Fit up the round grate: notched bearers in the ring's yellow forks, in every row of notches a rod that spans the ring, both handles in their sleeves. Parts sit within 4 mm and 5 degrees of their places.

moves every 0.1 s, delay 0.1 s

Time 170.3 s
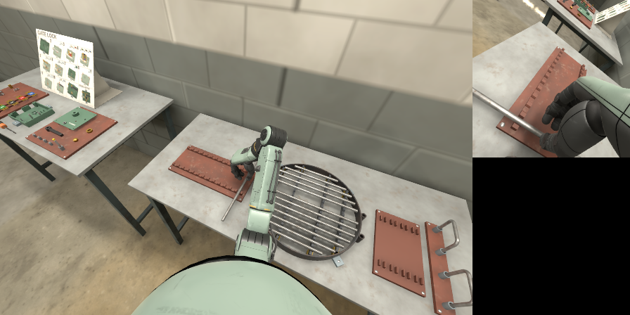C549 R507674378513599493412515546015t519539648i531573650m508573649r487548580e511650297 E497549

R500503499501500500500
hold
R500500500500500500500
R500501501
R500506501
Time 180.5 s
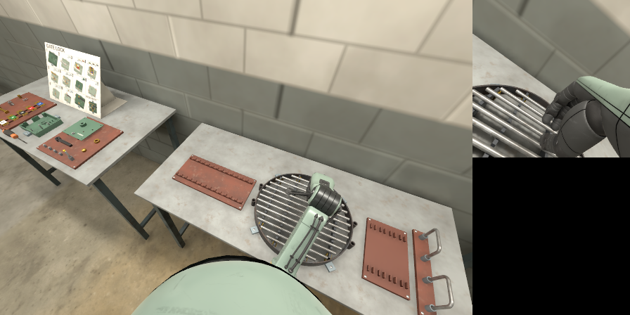C549 R574677358506599513547486587015t519539648i531573649m508573650r487549579e513664262 E497549

hold
hold
hold
hold
hold
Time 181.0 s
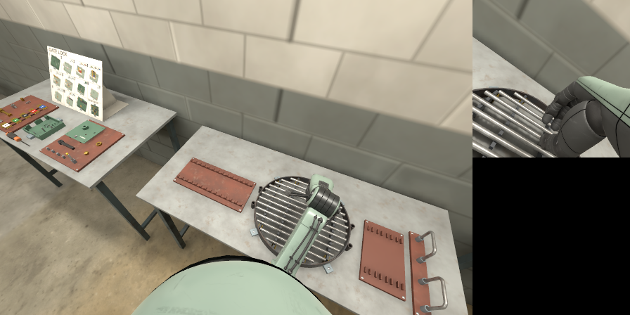C549 R574679358506599513547486587015t519539648i531573649m508573650r487549579e512664261 E497549

B500500499
B500500492
B500500480
R501500500 B500500467
B500500457
R501500499 B500500450
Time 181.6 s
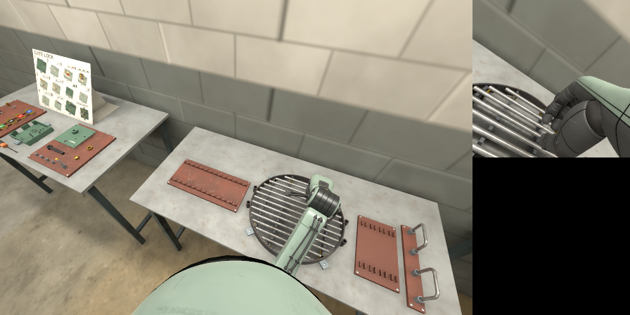C549 R574679358506599513547486587015t519539648i531573649m508573650r487549579e512664261 E497549

B500500445
B500500442
R500499500 B500500442
B500500447
B500500453
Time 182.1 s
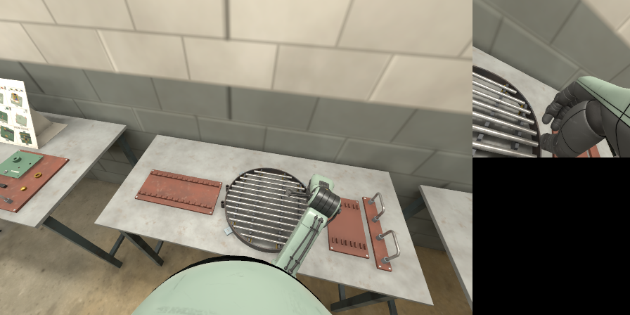C549 R574679358506599513547486587015t519539648i531573649m508573650r487549579e512664261 E497549

B500500461
B500500472
B500500484
R498500501
hold
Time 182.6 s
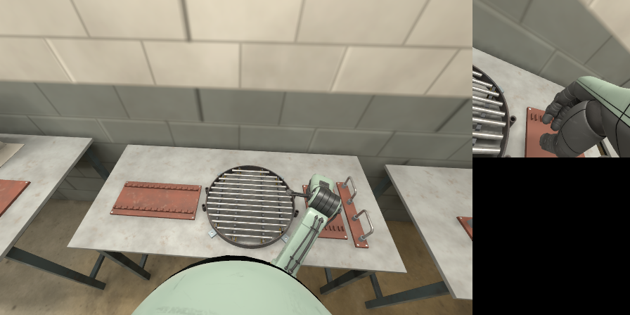C549 R574679358506599513547486587015t519539648i531573649m508573650r487549579e512664261 E497549

hold
hold
hold
R509499504500502500500t500498501i500502501m500502500
R519498508500505500500m500503500
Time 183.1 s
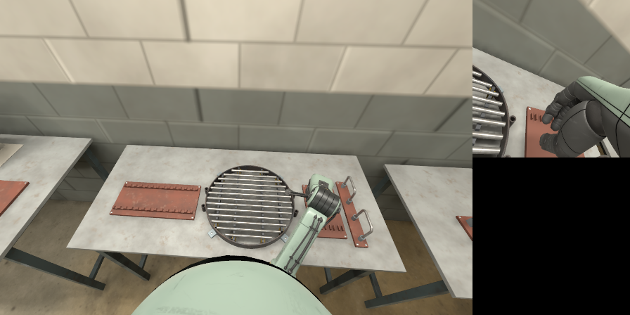C549 R574679358506599513547486587015t519539648i531573649m508573650r487549579e512664261 E497549

R525498510499510501500t500498500i500502500
R527498511499515501500
R527497512500517501500
R526497511500517501500
R526497511499517500500
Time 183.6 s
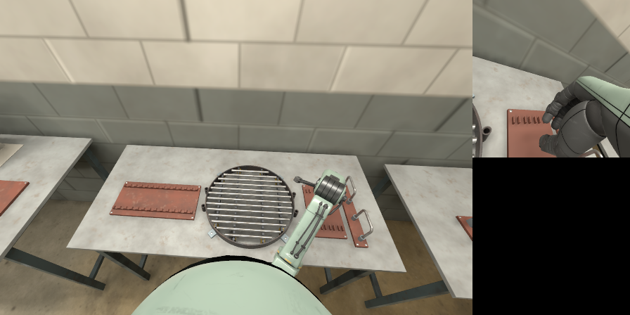C549 R587678364506599511565488575020t519537648i531575650m508576650r487549579e519661270 E497549

R527498511499518500500
R527498511499518501500
R527498511499517501500
R527499511499517500500
R526499511499517500500
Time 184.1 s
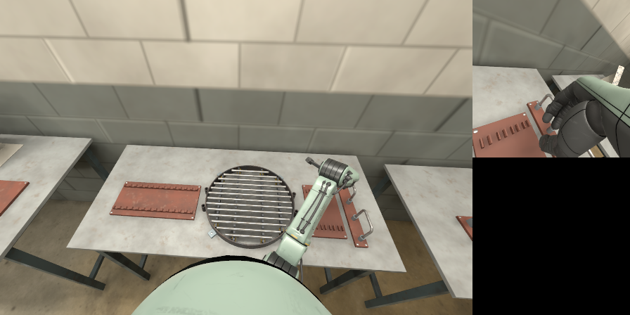C549 R602677369507600506587491549020t519537648i531576650m508576650r487549579e527654283 E497549

R526499511499517500500
R527500512499517501500
R527501511499517501500
R527502511499517500500
R525504510500516500500
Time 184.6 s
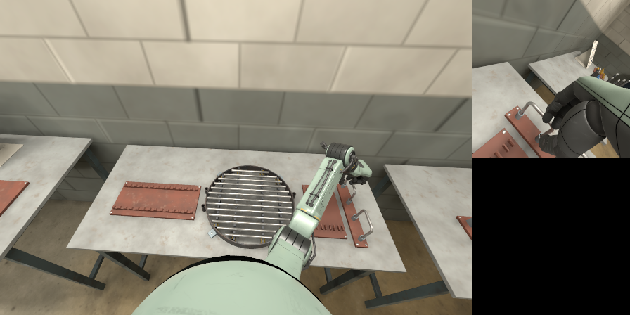C549 R617677376506600502598494518020t519537648i531576650m508576650r487549579e536643297 E497549

R523505510500514500500
R520508508499511500500
R515511506500507500500
R509510503500503500500
hold
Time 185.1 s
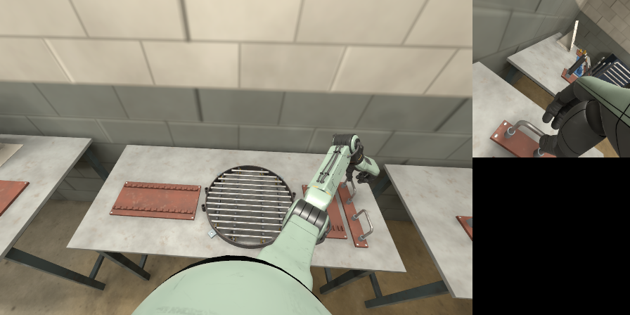C549 R629681381505600500600495494020t519537648i531576650m508576650r487549579e545628308 E497549

R500500500
hold
hold
hold
hold
R501500500
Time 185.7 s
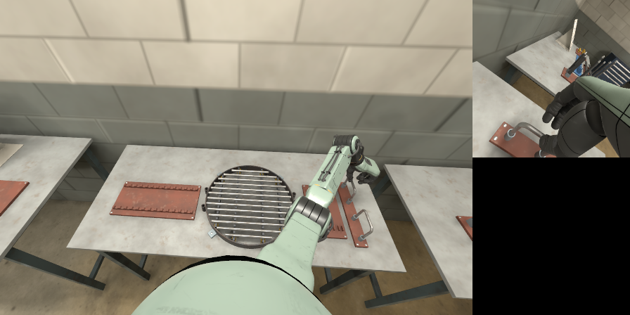C549 R630682381505600500600495494020t519537648i531576650m508576650r487549579e546627309 E497549

hold
R501500500
hold
hold
R499507500500501500500
